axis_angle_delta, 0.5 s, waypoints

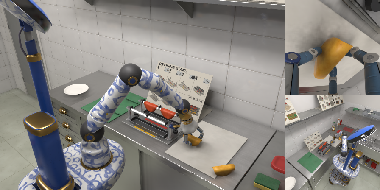R 499 -277 940, 35 -7 -93, 94 4 35, 49, tips 0 -34 147, 27 17 146, -27 17 147. Base. Camera -490 -858 1816, 64 61 -47, 67 -74 -4

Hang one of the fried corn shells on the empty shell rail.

position: -0.1 0.7 6.3; rotation: -0.31 -0.95 -0.04 0.1; gripper: 4.7; thumb: 0.0 0.2 -0.1; index: 0.1 -0.1 0.0; middle: -0.1 -0.1 0.0
base: 0.0 0.0 0.0
